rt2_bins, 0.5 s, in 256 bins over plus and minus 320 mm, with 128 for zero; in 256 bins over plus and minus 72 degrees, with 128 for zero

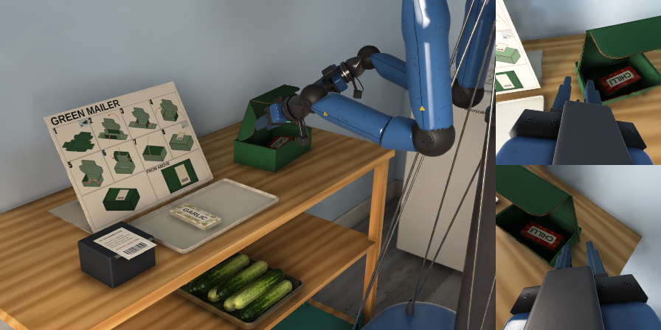R 551 -101 159, 66 48 -58, 71 -65 26, 30. L 500 193 154, 83 -14 -54, -26 -95 -16, 28. Base. Camera -524 1486 731, 59 -70 -39, -77 -64 0

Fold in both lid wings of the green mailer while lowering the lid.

0 131 130 126 128 128 128 185 132 127 126 127 129 128 187 128 128 128
